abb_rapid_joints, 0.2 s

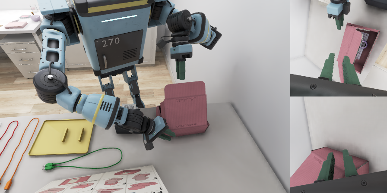R joints 92 20 -106 74 98 -17 57, 592 22 81, 35 69 -63, -7 -66 -75, 20. L joints 83 35 -54 127 56 -102 -34, 466 123 299, 52 -17 -83, -79 26 -55, 20. Torso joints 482. Base. Camera 816 -231 693, -59 32 -74, 46 89 1
T_ROB_R: MoveAbsJ [92.0,20.5,-105.9,74.4,98.4,-16.9,57.3], vmax, fine, tool0;
T_ROB_R: g_MoveTo 19.9;
T_ROB_L: MoveAbsJ [82.6,35.3,-53.9,126.7,55.9,-102.0,-34.5], vmax, fine, tool0;
T_ROB_L: g_MoveTo 19.9;
Set_torso [481.8];
Set_base [0.0,0.0,0.0];

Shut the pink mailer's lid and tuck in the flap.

T_ROB_R: MoveAbsJ [92.0,20.4,-106.1,74.4,98.2,-16.8,57.7], vmax, fine, tool0;
T_ROB_L: MoveAbsJ [82.6,35.4,-53.8,126.8,55.9,-102.0,-34.4], vmax, fine, tool0;
Set_base [0.1,0.0,0.0];
